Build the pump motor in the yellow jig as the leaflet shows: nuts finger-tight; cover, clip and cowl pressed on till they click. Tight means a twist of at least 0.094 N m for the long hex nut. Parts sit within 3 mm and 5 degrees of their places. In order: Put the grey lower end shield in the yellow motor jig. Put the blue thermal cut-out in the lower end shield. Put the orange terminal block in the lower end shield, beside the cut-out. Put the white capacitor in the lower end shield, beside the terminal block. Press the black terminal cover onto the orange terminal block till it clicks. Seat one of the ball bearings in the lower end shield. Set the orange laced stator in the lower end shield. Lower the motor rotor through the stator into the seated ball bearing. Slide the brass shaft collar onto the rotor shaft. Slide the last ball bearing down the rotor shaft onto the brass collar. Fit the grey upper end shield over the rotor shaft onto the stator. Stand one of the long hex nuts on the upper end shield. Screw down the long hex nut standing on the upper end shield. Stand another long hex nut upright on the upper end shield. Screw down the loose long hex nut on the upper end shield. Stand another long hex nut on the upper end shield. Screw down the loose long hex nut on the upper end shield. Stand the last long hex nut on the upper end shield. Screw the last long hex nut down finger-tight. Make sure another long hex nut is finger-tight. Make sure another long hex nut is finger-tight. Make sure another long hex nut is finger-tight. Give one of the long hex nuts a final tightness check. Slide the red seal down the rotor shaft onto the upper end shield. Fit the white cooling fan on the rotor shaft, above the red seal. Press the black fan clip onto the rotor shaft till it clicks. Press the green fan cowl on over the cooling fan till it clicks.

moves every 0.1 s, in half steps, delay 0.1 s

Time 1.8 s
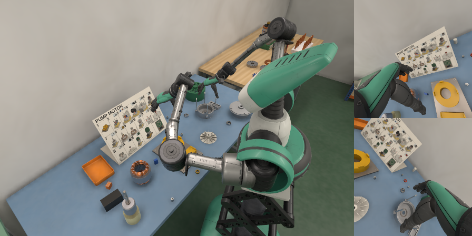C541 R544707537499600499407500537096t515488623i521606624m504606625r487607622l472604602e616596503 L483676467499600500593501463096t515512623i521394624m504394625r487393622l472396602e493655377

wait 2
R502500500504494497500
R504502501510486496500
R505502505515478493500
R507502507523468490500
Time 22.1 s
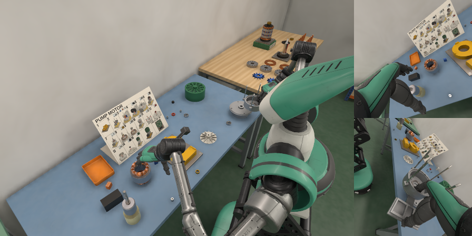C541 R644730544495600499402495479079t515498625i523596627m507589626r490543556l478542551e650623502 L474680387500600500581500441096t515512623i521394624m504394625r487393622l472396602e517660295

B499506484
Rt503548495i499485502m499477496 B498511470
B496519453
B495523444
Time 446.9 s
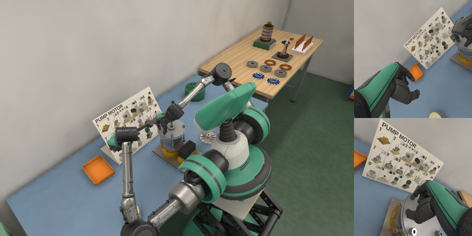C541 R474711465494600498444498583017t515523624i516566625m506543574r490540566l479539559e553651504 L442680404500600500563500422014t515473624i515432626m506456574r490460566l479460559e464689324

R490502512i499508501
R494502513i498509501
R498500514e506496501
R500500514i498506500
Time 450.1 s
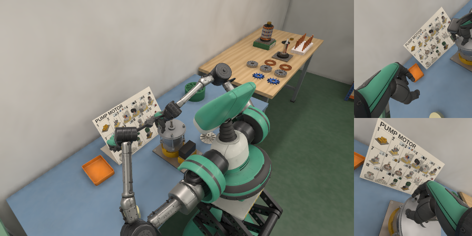C541 R472711468495600498444499583022t515523624i515577625m506543574r490540566l479539560e553652505 L442680404500600500563500422014t515473624i515432626m506456574r490460566l479460559e464689324

R511500508i500497500
R511500504i501496500
R511498502i501495500
R512498498
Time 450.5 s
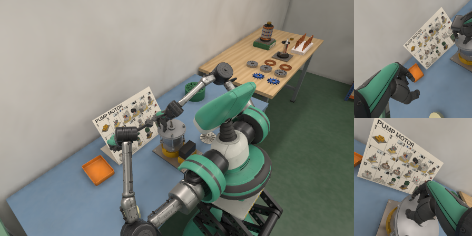C541 R474712470494600498444498583022t515523624i515576626m506543574r490540566l479539560e555652507 L442680404500600500562500422014t515473624i515432626m506456574r490460566l479460559e464689324

R513500494i500494499
R511500492i501494499
R509498491i501493499
R506498487
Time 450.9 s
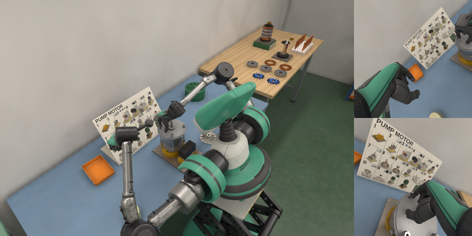C541 R476712470494600498445498583021t515523624i515574625m506543574r490540566l479539560e556652507 L442680404500600500562500422014t515473624i515432626m506456574r490460566l479460559e464689324

R504500485i501493499l500500499
R501500484
R497500482
R493502485
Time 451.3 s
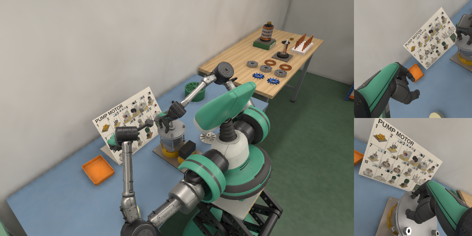C541 R477711468495600498445499583019t515523624i515570625m506543574r490540566l479539559e556651506 L442680404500600500562500422014t515473624i515432626m506456574r490460566l479460559e464689324

R490502487i501498500
R489502494i500501501
R488500498i500503501
R488500502i500505501
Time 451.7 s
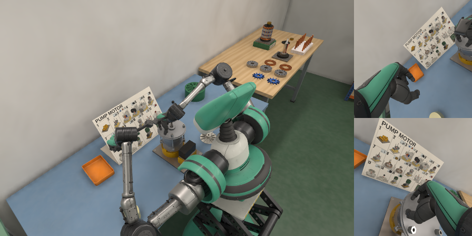C541 R475712465495600498444498583016t515523624i516565625m506543574r490540566l478539559e554651505 L442680404500600500563500422014t515473624i515432626m506456574r490460566l479460559e464689324

R488500504i500506501
R489502508i499508501
R489502510i499508501
R492502513i498509501
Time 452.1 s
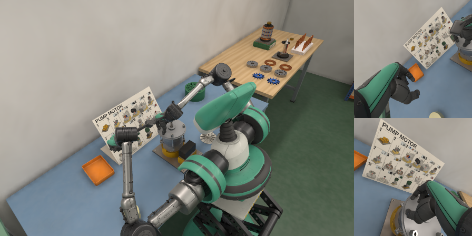C541 R473711465494600498444498583017t515523624i516566625m506543574r490540566l478539559e552651504 L442680404500600500563500422014t515473624i515432626m506456574r490460566l479460559e464689324

R496502515i498509501
R501500516i498508500
R505500515i498506500
R507500515i498504500
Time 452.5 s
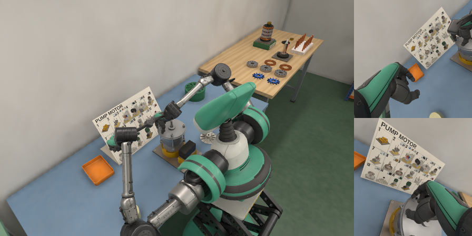C541 R472712468495600498444499583021t515523624i515574626m506543574r490540566l478539559e552652505 L442681404500600500563500422014t515473624i515432626m506456574r490460566l479460559e464689324

R508500513i498500500
Ri500497500
Ri501495500
Ri501495500
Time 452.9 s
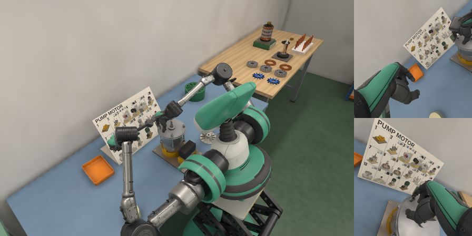C541 R473712470494600498444499583022t515523624i514576626m506543574r490540566l478539559e554652507 L442680404500600500562500422014t515473624i515432626m506456574r490460566l479460559e464689324

R502498500
R502498500i501496499
hold
Ri501495499
hold
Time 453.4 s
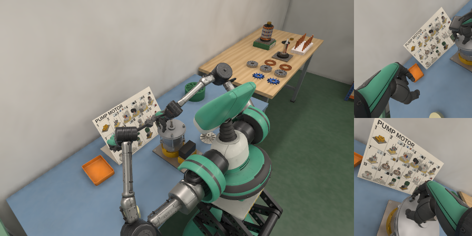C541 R473712470495600498444499583021t515523624i515573625m506543574r490540566l478539559e554652507 L442680404500600500563500422014t515473624i515432626m506456574r490460566l479460559e464689324

Ri500495500
R501498496i500494500
R501496496
R506496497i500493499
R510496498e508492499
R514496498i501492498
R515498495i501491498
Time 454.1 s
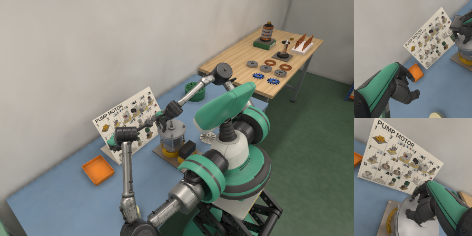C541 R474711470495600498444499583021t515523624i515574626m506543574r490540566l478539559e555652506 L442680404500600500563500422014t515473624i515432626m506456574r490460566l479460559e464689324

R515498493
R513498490i501489498
R508498487
R504498485
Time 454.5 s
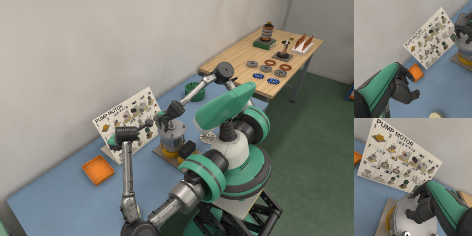C541 R476711470495600498445499583020t515523624i514573625m506543574r490540566l478539559e556651507 L442680404500600500562500422014t515473624i515432626m506456574r490460566l479460559e464689324

R501498484i502493499
R498498486i501498500
R496500488i500502501
R494500491i499506501
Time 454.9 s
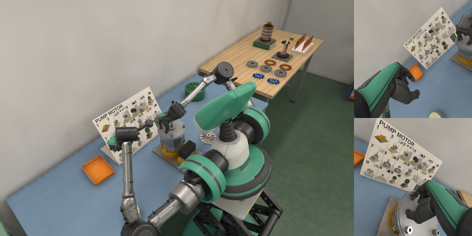C541 R477711467494600498444498583016t515523624i516564624m506543574r490540566l478539559e555651506 L442680404500600500563500422014t515473624i515432626m506456574r490460566l479460559e464689323

R491500493i499507501
R489500496i499507501
R488500500i499507501
R486500504i499507501
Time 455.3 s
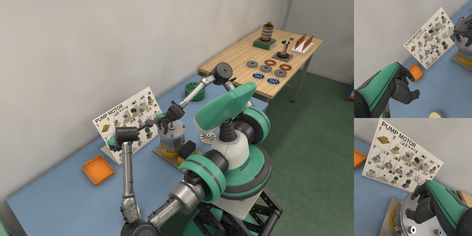C541 R475711465495600498444499583017t515523624i515567625m506543574r490540566l478539559e553651504 L442680404500600500563500422014t515473624i515432626m506456574r490460566l479460559e464689323

R487500508i499507501
R490502512i499508501
R494502513i499509501
R499502516
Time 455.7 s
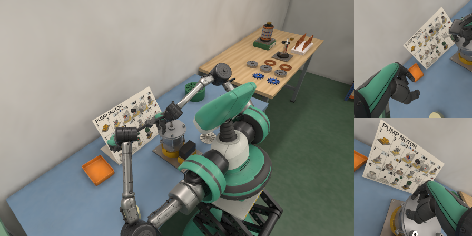C541 R473711465494600498444498583018t515523624i516568625m506543574r490540566l478539559e552651504 L442680404500600500563500422014t515473624i515432626m506456574r490460566l479460559e464689323

R501500516
R505500515
R507500515i498503500
R510500513i498500500
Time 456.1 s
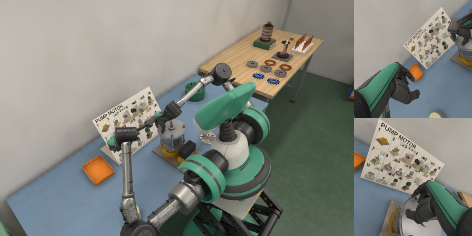C541 R472711468494600498444499583022t515523624i515576626m506543574r490540566l478539559e553652505 L442681404500600500563500422014t515473624i515432626m506456574r490460566l479460559e464689323

R511500506i499497500
R513500504i500495500
R512498500i501494499
R512498496i501493499
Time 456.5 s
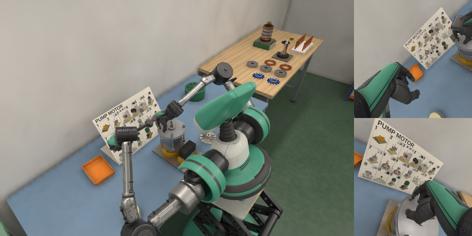C541 R474711470494600498444499583022t515523624i514577626m506543574r490540566l478539559e555652507 L442680404500600500562500422014t515473624i515432626m506456574r490460566l479460559e464689324

R511498494i501493499
R511498490i501492499
R508498487i502491499
R503500483i502491499
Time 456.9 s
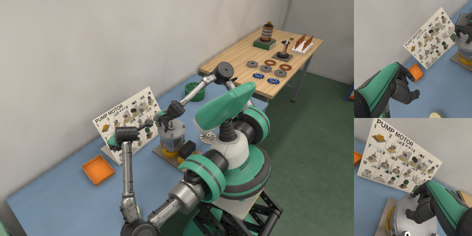C541 R476711469495600498445499583022t515523624i514575626m506543574r490540566l478539559e556651507 L442680404500600500562500422014t515473624i515432626m506456574r490460566l479460559e464689324

R499498484i502491499
R495498483i502491499
R500500502500500500500i501495499
hold
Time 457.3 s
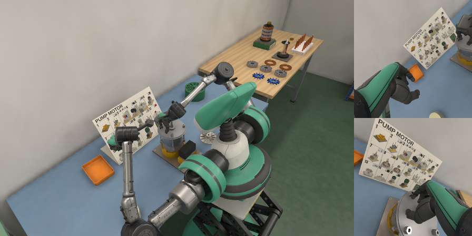C541 R477711467495600498445499583018t515523624i515567625m506543574r490540566l478539559e555651506 L442680404500600500562500422014t515473624i515432626m506456574r490460566l479460559e464689324

R503500508i500502500
Ri500505501
Ri499506501
Ri499507501
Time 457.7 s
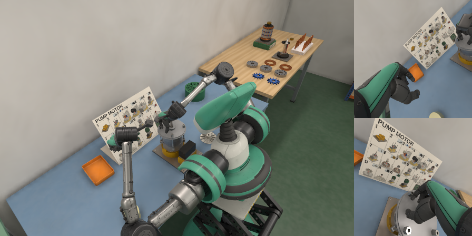C541 R477711468495600498445499583016t515523624i516565624m506543574r490540566l478539559e556651507 L442680404500600500563500422014t515473624i515432626m506456574r490460566l479460559e464689323

R500500502i499507501
R502500510i499507502
R499500516i499507502
R485500521
R476500514i500501500
